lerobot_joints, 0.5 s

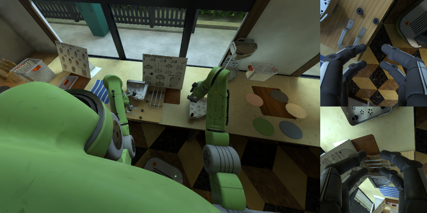R joints -22 -6 81 44 147 120 -16, 563 35 316, 30 26 -92, -95 4 -30, 22, tips 18 -19 147, 18 19 147, -18 19 147, -18 -19 147. L joints 40 -39 79 77 65 -152 71, 337 405 221, 6 0 -100, -67 -74 -4, 27, tips 18 21 147, 18 -21 147, -18 -21 147, -18 21 147. Torso joints 777. Base. Camera 94 32 850, 47 24 -85, 45 -89 0
{"right_j1.pos": -22.3, "right_j2.pos": -5.8, "right_j3.pos": 80.9, "right_j4.pos": 44.5, "right_j5.pos": 146.5, "right_j6.pos": 119.8, "right_j7.pos": -16.0, "right_grip.pos": 18, "right_thumb_x.pos": 18.4, "right_thumb_y.pos": -19.0, "right_thumb_z.pos": 146.5, "right_index_x.pos": 18.4, "right_index_y.pos": 19.4, "right_index_z.pos": 146.7, "right_middle_x.pos": -18.4, "right_middle_y.pos": 19.4, "right_middle_z.pos": 146.7, "right_ring_x.pos": -18.4, "right_ring_y.pos": -19.4, "right_ring_z.pos": 146.7, "left_j1.pos": 40.5, "left_j2.pos": -39.4, "left_j3.pos": 78.9, "left_j4.pos": 77.3, "left_j5.pos": 65.5, "left_j6.pos": -151.8, "left_j7.pos": 71.4, "left_grip.pos": 21, "left_thumb_x.pos": 18.4, "left_thumb_y.pos": 21.5, "left_thumb_z.pos": 146.7, "left_index_x.pos": 18.4, "left_index_y.pos": -21.1, "left_index_z.pos": 146.6, "left_middle_x.pos": -18.4, "left_middle_y.pos": -21.1, "left_middle_z.pos": 146.6, "left_ring_x.pos": -18.4, "left_ring_y.pos": 21.1, "left_ring_z.pos": 146.6, "t1.pos": 777.2, "forward.pos": 0.0, "left.pos": 0.0, "turn_left.pos": 0.0}

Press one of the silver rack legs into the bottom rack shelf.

{"right_j1.pos": -23.1, "right_j2.pos": -9.9, "right_j3.pos": 83.2, "right_j4.pos": 47.0, "right_j5.pos": 149.0, "right_j6.pos": 115.1, "right_j7.pos": -50.2, "right_grip.pos": 18, "right_thumb_x.pos": 18.4, "right_thumb_y.pos": -19.2, "right_thumb_z.pos": 146.5, "right_index_x.pos": 18.4, "right_index_y.pos": 19.7, "right_index_z.pos": 146.8, "right_middle_x.pos": -18.4, "right_middle_y.pos": 19.7, "right_middle_z.pos": 146.8, "right_ring_x.pos": -18.4, "right_ring_y.pos": -19.7, "right_ring_z.pos": 146.8, "left_j1.pos": 40.4, "left_j2.pos": -39.6, "left_j3.pos": 79.7, "left_j4.pos": 77.0, "left_j5.pos": 65.8, "left_j6.pos": -152.2, "left_j7.pos": 71.8, "left_grip.pos": 21, "left_thumb_x.pos": 18.4, "left_thumb_y.pos": 21.3, "left_thumb_z.pos": 146.7, "left_index_x.pos": 18.4, "left_index_y.pos": -21.4, "left_index_z.pos": 146.8, "left_middle_x.pos": -18.4, "left_middle_y.pos": -21.4, "left_middle_z.pos": 146.8, "left_ring_x.pos": -18.4, "left_ring_y.pos": 21.4, "left_ring_z.pos": 146.8, "t1.pos": 774.7, "forward.pos": 0.0, "left.pos": 0.0, "turn_left.pos": 0.0}
